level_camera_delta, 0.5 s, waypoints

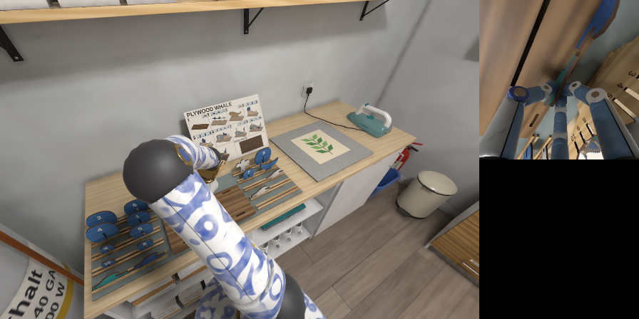R -145 660 487, -20 97 12, -47 -20 86, 1, tips 0 -10 145, 5 6 144, -4 6 145. Base. Camera 731, 0 68 74, 100 0 0

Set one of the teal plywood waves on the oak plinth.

R494508505485500481538t500530478i469479467m532478466 B500500500
